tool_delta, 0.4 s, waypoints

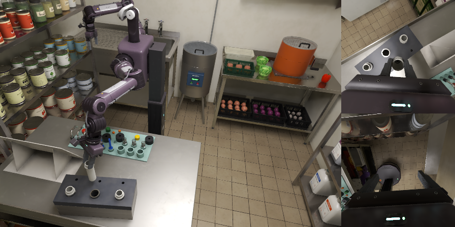R -589 754 1765, 0 100 0, 18 0 98, 110. L -322 822 634, -25 94 -23, -70 -1 71, 32. Base. Camera 1109, 4 63 78, 100 -6 0

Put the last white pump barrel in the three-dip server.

R500500500 L523442513509500477495
